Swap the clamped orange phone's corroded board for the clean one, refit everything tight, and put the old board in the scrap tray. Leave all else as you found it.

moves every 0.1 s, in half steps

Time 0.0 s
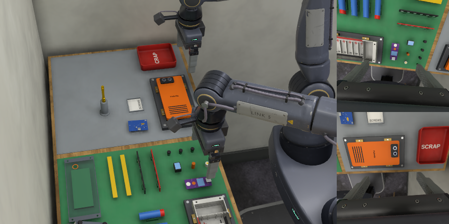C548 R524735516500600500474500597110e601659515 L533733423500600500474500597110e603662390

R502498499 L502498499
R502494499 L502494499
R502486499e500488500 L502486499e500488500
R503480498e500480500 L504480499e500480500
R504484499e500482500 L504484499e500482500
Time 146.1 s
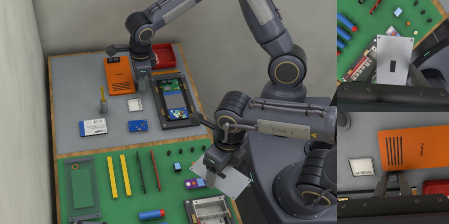C548 R491764514500600500478500597027e554674547 L544739414500600500564500577075e611655381

R502510499498500501509
hold
hold
hold
hold
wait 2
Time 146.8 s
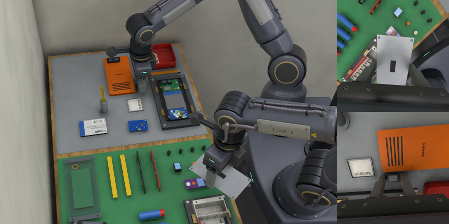C548 R491766514500600500478500597036e553675548 L544739414500600500564500577075e611655381

R503482501500502500500
R505466497500506500500
R520454480500528500500
R538454460500552500483
R554460447502574499500
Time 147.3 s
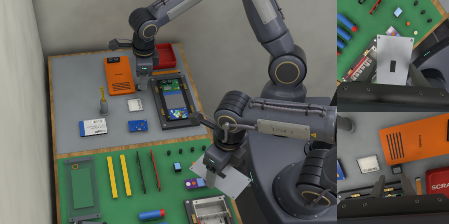C548 R494758510500600500497500600036e558670546 L544739414500600500564500577075e611655381

R563468439502586499500
R563478436500590500500
R565484435500592500500
R563490436500594500500
R562494437500592500500e519482478
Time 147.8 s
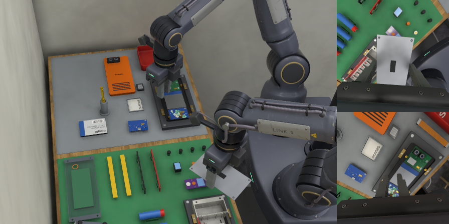C548 R510752493500600501570500572019e566662537 L544739414500600500564500577075e611655381

R560504439498586501500
R554514447498576501500
R538530463499554498500
R521540481499530498500
R508536494500512500500
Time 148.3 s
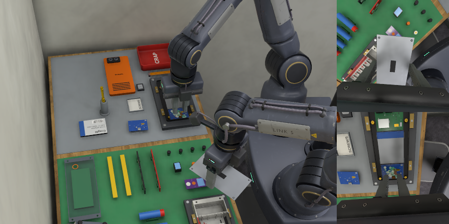C548 R521758482500600500597500523019e567660532 L544739414500600500564500577075e611655381

R504524499500504500481
R502510499
hold
hold
hold
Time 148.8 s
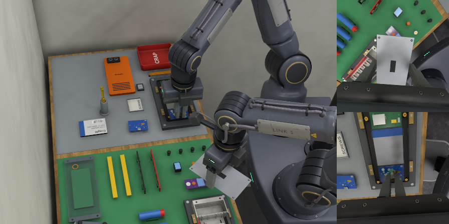C548 R521761481501600500598499521008e565660531 L544739414500600500564500577075e611655381

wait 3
R501490502
R501480502
R503468501
R500464500
R489444502
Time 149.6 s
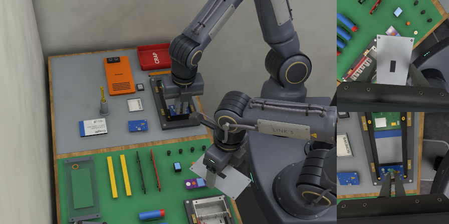C548 R521756482500600500598500521008e568659532 L544739414500600500564500577075e611655381

R478426507
R456418513
R435422517
R418438521
R407452523e452522493
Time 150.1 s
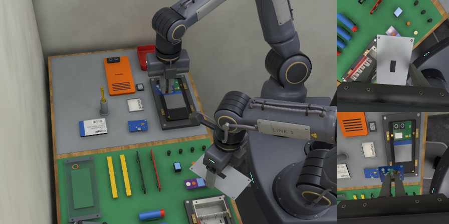C548 R508737485501600500598499521008e567660532 L544739414500600500564500577075e611655381

R403466524e441528491
R400478526
R397492525
R395508526
R398526524
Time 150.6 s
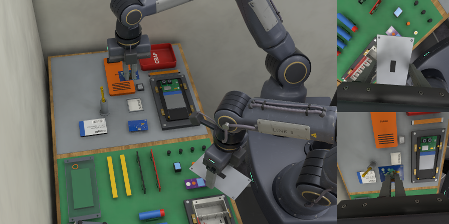C548 R481733491501600500598499521008e550669527 L544739414500600500564500577075e611655381

R404542525
R420560520
R430578518
R450590512
R467596508e464552504
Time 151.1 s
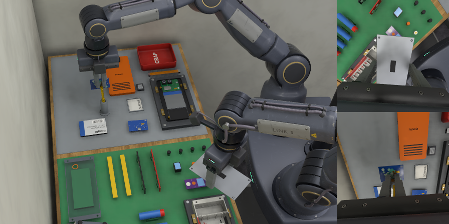C548 R461750497501600500598499521008e534684523 L544739414500600500564500577075e611655381

R485580503
R495566503
R500542500
R501522502498500501511
R503508501
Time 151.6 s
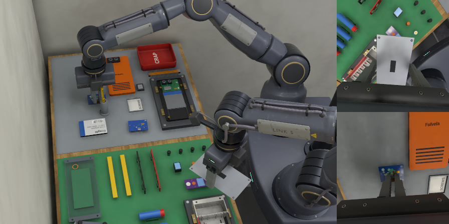C548 R459765497500600500598500521008e530690524 L544739414500600500564500577075e611655381

R503502501
hold
hold
hold
R502482499
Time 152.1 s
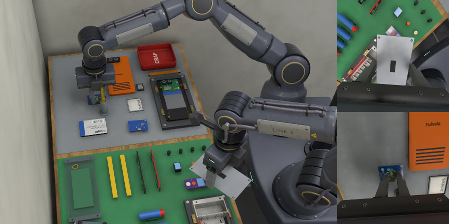C548 R459765497500600500598500521019e530690524 L544739414500600500564500577075e611655381

R502460499
R503428498
R508406494500500500527
R520392487
R532396476
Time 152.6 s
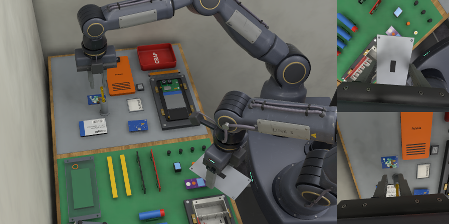C548 R461744495500600500598500521031e534684522 L544739414500600500564500577075e611655381

R549420462500502500500
R563446451500504500500
R578482441500506500500
R584516435502506499500e538464506
R581544437500506500500
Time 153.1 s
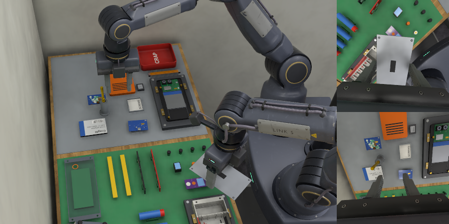C548 R479738480500600500598500517046e544672521 L544739414500600500564500577075e611655381

R573562444500504500500
R563574454500504500500
R553580460
R532566476499502498500
R517548489
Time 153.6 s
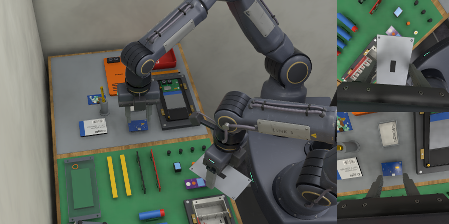C548 R491756471500600500599500515046e546670520 L544739414500600500564500577075e611655381

R506524498
hold
hold
hold
R500506500500500500473
R499512503
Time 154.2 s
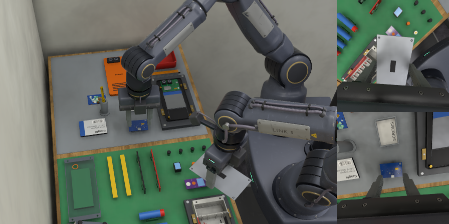C548 R492759470501600500599499515046e545671519 L544739414500600500564500577075e611655381

R499520503
R501522502
R501518502
R501512502
hold
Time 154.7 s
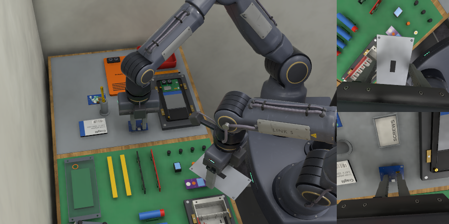C548 R491764471501600500599499515019e544673519 L544739414500600500564500577075e611655381

hold
R503500501500500500481
hold
hold
hold
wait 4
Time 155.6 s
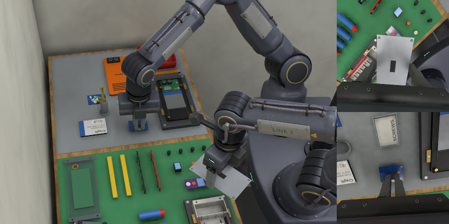C548 R492764471501600500599499515008e544673519 L544739414500600500564500577075e611655381

R501486502
R507470503
R525458509498498501500
R550454517498496501500
R575458527500494500500e558462541
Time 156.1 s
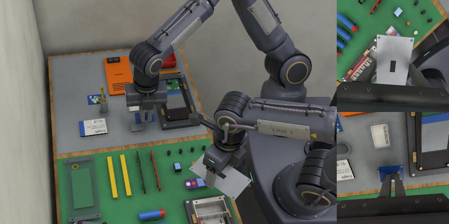C548 R496757472500600500599500516008e550668522 L544739414500600501564499577075e611655381

R591468533502494499500
R596484537502494499500
R591498533500492500500
R574516528
R548530518
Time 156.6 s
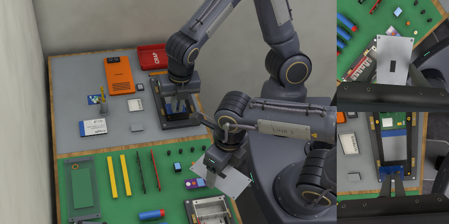C548 R520755481500600500598500522008e567660531 L544739414500600500564500577075e611655381

R523534509501498497500
R509528503
R503516501500500500500
hold
hold
hold
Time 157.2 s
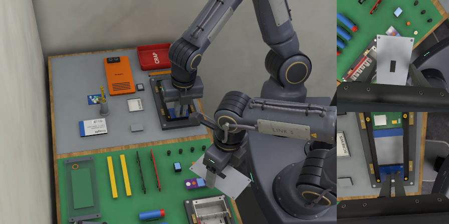C548 R521760481500600500598499522008e566660531 L544739414500600500564500577075e611655381

R501500502
R501502502
R501504502
R502504499
R502506499
R503508501
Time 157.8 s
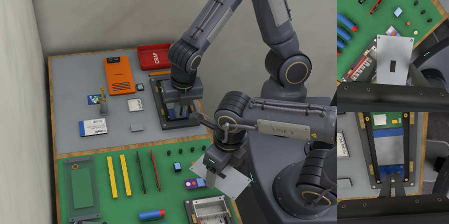C548 R521761482500600500598499522008e565660531 L544739414500600500564500577075e611655381

R503512501
R503516501
R503520501
R502522499
hold
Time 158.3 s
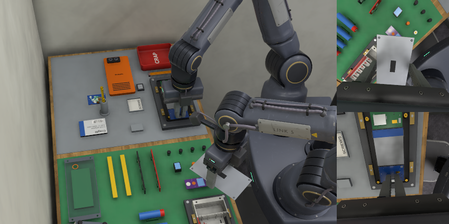C548 R521761482500600500598500522008e565660530 L544739414500600500564500577075e611655382

R502520499
R503512501
R503502501
R503496501
R502494499
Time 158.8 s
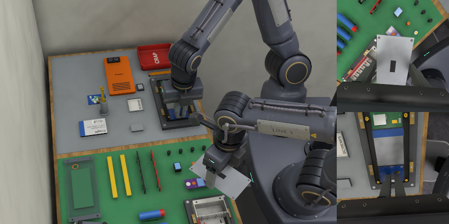C548 R521761482500600500598500522008e565660531 L544739414500600500564500577075e611655381

R502492499
hold
hold
R502492499500500500511
hold
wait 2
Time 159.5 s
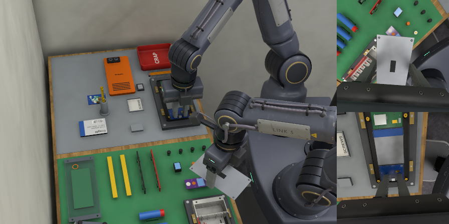C548 R521760481500600500598500522019e566660531 L544738414500600500564500577075e611655381

R501492502
R501478502
R494468509500488500500
R481468522500470500500
R464476540500448500517
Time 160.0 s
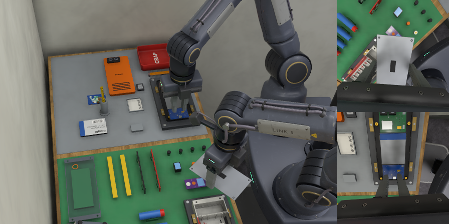C548 R519755484500600500595499532019e568659532 L544739414500600500564500577075e611655381

R451488552500426500500e489514531
R443498562500412500500e479522533
R439506567500408500500
R438510565500408500500
R438514565501406502500
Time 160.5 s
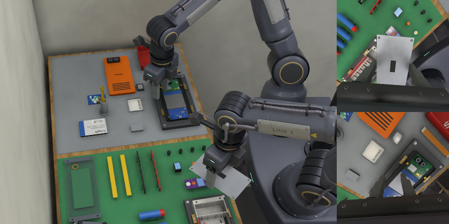C548 R505754499501600500549500587036e563664540 L544739414500600500564500577075e611655381

R441514563499408503500
R443514562500412500500
R454514550500430500500
R467512537500446500500
R482506519501468502500
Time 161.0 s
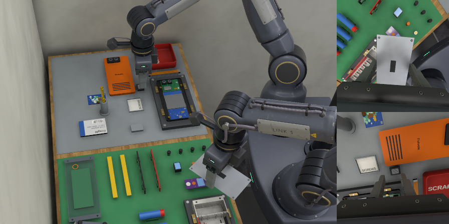C548 R491758513501600500483501599036e556672546 L544739414500600500564500577075e611655381

R493502507501486502500
hold
hold
R503506501
R503516501e493508507
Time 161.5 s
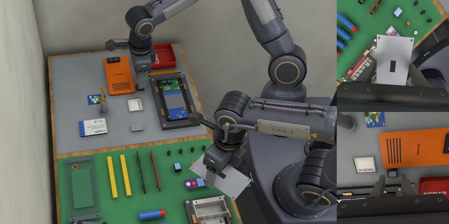C548 R490760514500600500477500597036e556672547 L544739414500600500564500577075e611655381

R503524501
R502526499
R502520499
R502512499
R503506501
